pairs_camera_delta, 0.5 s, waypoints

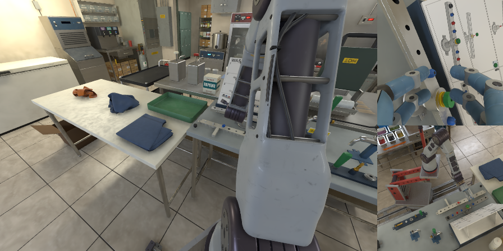R 278 -92 769, 36 -15 92, 48 -82 -32, 27, tips 18 -21 147, 18 22 146, -18 21 146, -18 -22 147. Base. Head -31 37. Camera 1388, 0 -80 -60

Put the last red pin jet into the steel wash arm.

position x=+5 y=+22 z=-17 rotation rx=-22.5 ry=-3.5 rz=-31.0 grip=-1 thumb thumb_x=+0 thumb_y=+0 thumb_z=-1 index index_x=+0 index_y=+0 index_z=+0 middle middle_x=+0 middle_y=+0 middle_z=+0 ring ring_x=+0 ring_y=+0 ring_z=+0 | base forward=+0 left=+0 turn_left=+0.0
